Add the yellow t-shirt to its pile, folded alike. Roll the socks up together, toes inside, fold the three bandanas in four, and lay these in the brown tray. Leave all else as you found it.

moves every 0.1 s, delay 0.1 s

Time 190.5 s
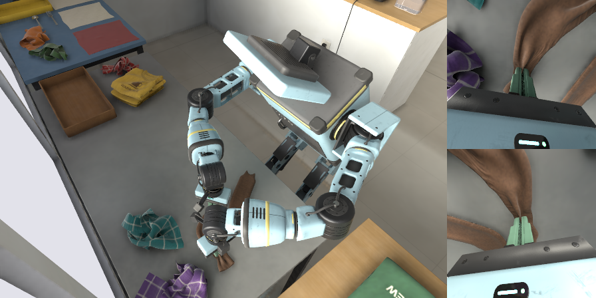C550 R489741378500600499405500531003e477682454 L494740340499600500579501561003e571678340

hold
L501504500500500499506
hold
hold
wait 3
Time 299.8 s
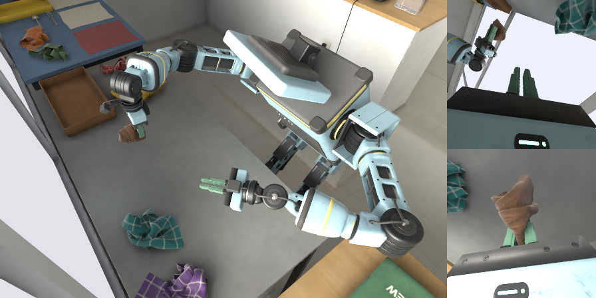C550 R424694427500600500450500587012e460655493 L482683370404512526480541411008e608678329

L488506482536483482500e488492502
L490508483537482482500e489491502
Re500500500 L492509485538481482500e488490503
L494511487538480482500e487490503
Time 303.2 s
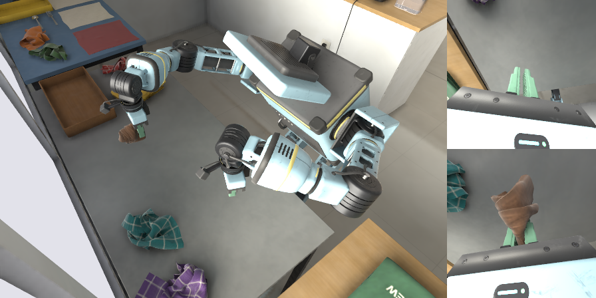C550 R424694427500600500450500587012e460656493 L505688365500600500479500598008e577652343

B499494501
B499492501
B499490501
B499488501
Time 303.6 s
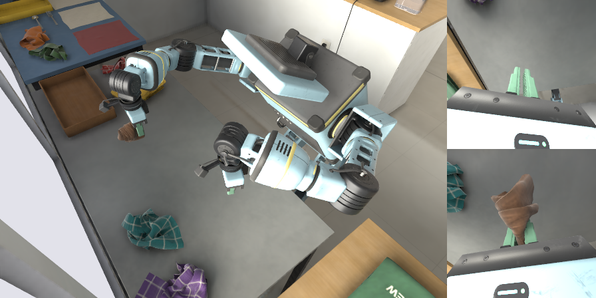C550 R423694429500600500450500586012e459656495 L504688368500600500479500598008e576652345

B499486502
B499484502
B499483502
B499481502
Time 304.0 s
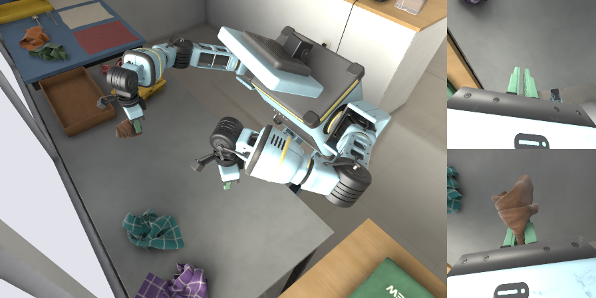C550 R420694433500600500449500586012e455656499 L501688372500600500479500598008e573652350

B499479503
B498477503
B498475503
B498473503
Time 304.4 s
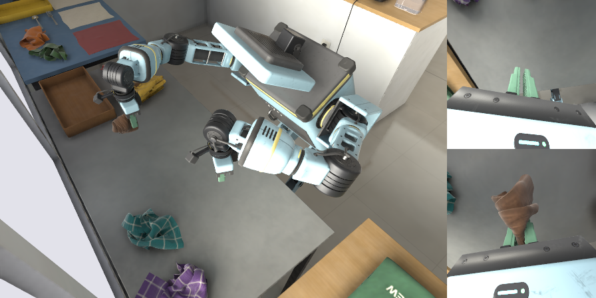C550 R415694439500600500449500586012e450656505 L497689379500600500478500598008e569652357

B498472504
B498471504
B498469504
B497468504
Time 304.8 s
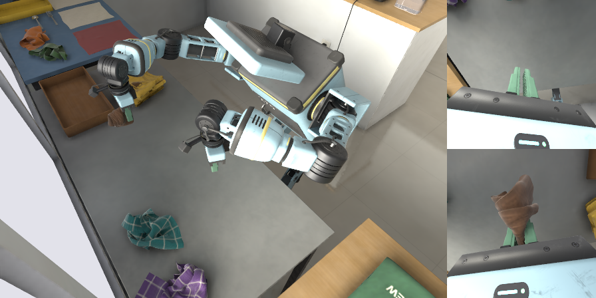C550 R408694448500600500448500585012e443656514 L491689389500600500477500597008e564652367

B497467504
B498465504
B498464504
B497463504
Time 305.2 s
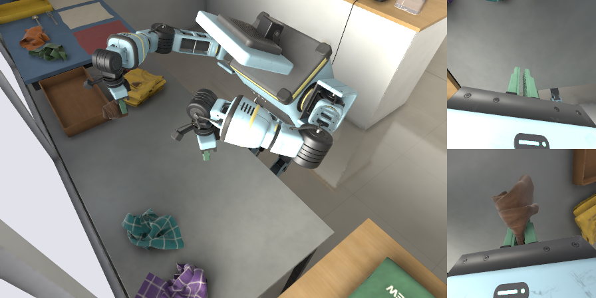C550 R401693458500600500447500585012e435656524 L484688400500600500476500597008e557652379

B497463504
B497462505
B497461505
B497460505
